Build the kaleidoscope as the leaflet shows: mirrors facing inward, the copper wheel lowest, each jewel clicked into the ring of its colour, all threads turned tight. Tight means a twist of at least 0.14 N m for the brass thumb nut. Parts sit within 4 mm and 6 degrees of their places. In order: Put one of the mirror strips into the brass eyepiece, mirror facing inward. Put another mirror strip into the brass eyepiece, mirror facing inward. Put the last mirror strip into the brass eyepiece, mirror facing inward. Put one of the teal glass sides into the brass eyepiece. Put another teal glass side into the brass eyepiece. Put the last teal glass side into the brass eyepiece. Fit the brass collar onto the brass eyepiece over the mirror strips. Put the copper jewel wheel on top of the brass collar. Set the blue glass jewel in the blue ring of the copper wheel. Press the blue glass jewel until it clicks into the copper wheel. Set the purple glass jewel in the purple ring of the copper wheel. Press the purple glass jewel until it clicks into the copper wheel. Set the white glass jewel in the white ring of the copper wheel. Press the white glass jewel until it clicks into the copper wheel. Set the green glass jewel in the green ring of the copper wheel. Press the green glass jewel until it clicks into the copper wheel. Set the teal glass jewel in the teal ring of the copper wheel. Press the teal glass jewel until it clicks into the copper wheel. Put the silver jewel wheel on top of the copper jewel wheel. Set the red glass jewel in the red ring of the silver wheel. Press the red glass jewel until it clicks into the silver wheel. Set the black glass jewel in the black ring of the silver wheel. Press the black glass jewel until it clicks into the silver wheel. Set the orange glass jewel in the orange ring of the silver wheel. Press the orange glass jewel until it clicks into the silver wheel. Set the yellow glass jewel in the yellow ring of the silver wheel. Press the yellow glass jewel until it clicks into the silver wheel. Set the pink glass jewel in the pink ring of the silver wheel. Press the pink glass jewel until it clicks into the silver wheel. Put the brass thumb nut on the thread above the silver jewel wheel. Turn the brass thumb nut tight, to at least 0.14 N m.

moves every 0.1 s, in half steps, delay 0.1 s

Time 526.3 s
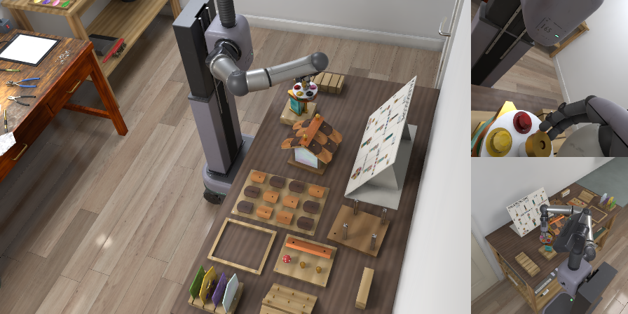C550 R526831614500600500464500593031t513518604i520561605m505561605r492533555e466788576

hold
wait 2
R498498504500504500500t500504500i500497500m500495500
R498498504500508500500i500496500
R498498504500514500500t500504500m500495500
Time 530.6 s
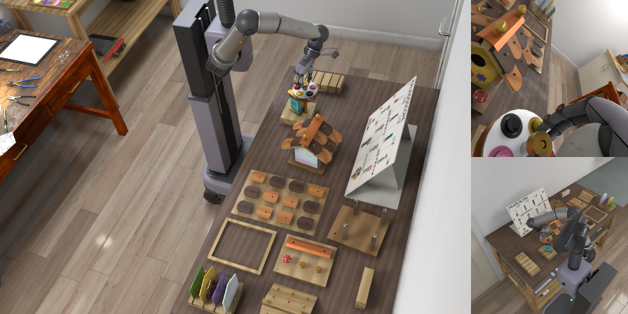C550 R526831614501600500427501431025t513520604i520558605m506559606r491536546e477754618

R499498502499410502500e456482485
R497498501499388502500
R497498501499374502500t500499500r500499502e427486453
R497500503500368500500i500501500m500500499r500498505e423508412
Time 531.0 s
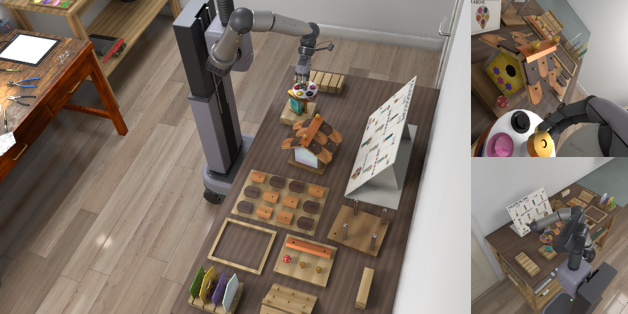C550 R526831614500600500464500407030t512518605i521560605m506561606r491536546e471752616

R498500504500368500500r501498507e427548363
R499500502500368500500e425578343
R500498500501370498500r500500504e421604345
R500498500501370498500i499500500r500500502
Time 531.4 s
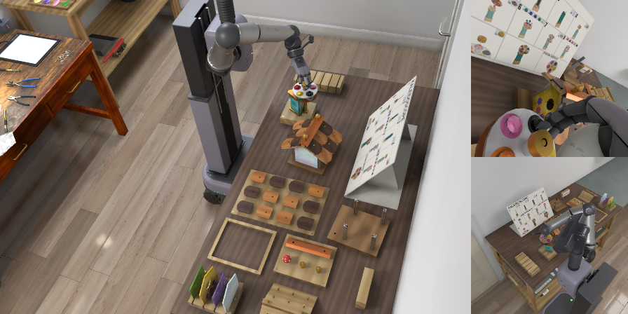C550 R525831615499600500549501413031t512517605i521561605m506561605r492534553e455761591

R499498502499368497500e415628386
R499498502498368499500r500500501
R500500500498368499500e434622432
R501500498498368499500
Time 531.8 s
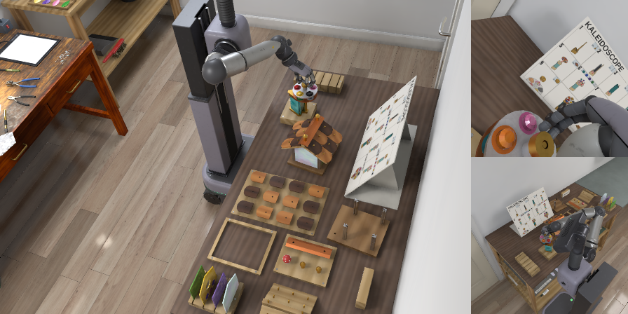C550 R525831615500600501593500463031t512517605i520561605m506561605r492534555e444777577

R501498498498368499500
R501498498498366499500
R502498501501366498500
R502498501501366498500
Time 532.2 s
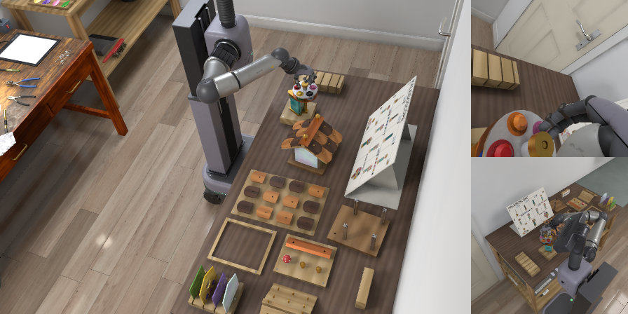C550 R525831614499600499592501538031t512517605i520561605m506561605r492534555e438790571

R504498502501366498500
R503498503501366498500
R503498503501366498500
R500498504502368501500
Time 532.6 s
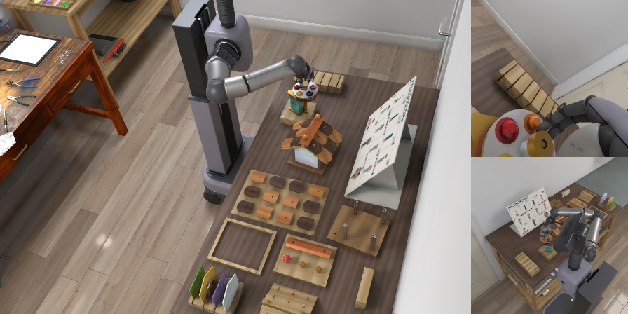C550 R525831614500600499529501596031t512517605i520561605m506561605r492534555e453789572

R501498503502386501500
R501498503500408500500e574500521
R501500503500444500500
R499500502500472500500
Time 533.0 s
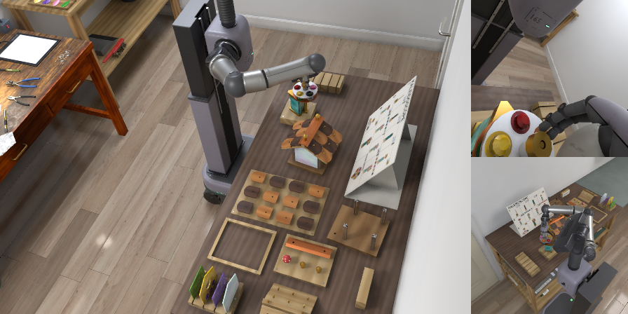C550 R526831614500600500466500594031t512517605i520561605m506561605r492534555e466789575

hold
hold
R498498504
hold
